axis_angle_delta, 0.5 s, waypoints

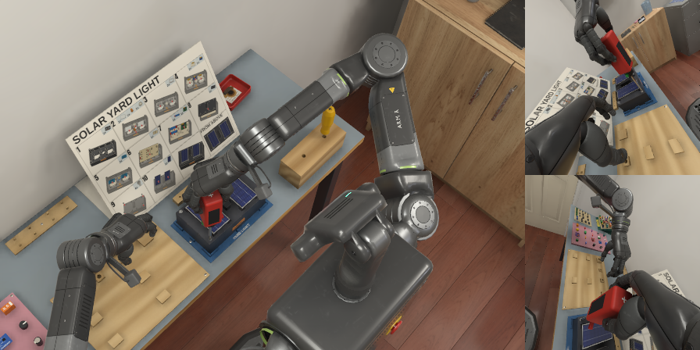R 366 -5 1061, 0 6 -100, 55 83 4, 35, tips 11 19 124, 25 67 125, 6 70 125, -10 44 56, -22 42 50. L 431 150 986, 3 -14 -99, -20 97 -14, 64, tips 15 -8 124, 24 -86 125, 6 -86 125, -10 -40 66, -22 -39 60. Base. Camera -116 462 2347, 30 -41 -86, -73 -68 6

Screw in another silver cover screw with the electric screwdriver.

right position: 0.4 -0.1 0.0; rotation: -0.03 -0.01 1.00 17.1; gripper: 2.0; thumb: 1.7 5.0 -2.2; index: -0.4 -2.2 -0.8; middle: -0.1 -2.4 -1.1; ring: 0.0 -0.1 0.0; little: 0.1 -0.1 0.1
left position: 0.2 0.0 -0.1; rotation: 0.62 0.78 0.00 0.1; thumb: 0.0 0.0 0.0; index: 0.0 0.0 0.0; middle: 0.0 0.0 0.0; ring: 0.0 0.0 0.0; little: 0.0 0.0 0.0
base: 0.0 0.0 0.0
